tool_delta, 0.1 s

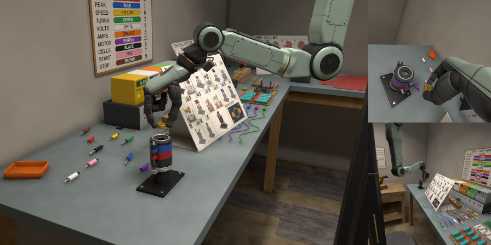R -59 299 837, -1 100 1, -100 0 -9, 8, tips 19 37 149, 21 77 150, 8 52 81, -13 49 72. Base. Camera 443, 0 34 94, 100 -1 0

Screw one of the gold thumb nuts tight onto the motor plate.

R524494486501501483492t501505499i501495499m500500501r500500501 B500500500
